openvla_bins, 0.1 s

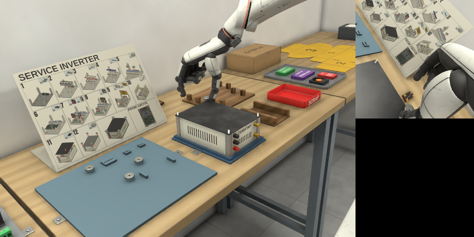R 63 -83 1131, -3 89 45, -96 -15 23, 50, tips 20 16 177, 21 113 178, 9 62 105, -14 57 94, -30 55 85. Base. Camera 512, -7 -90 -42

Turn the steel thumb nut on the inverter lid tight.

120 127 130 128 128 128 94 129 128 128 128 128 128 128 128 128 128 128 128 128 128 128 128 128 128
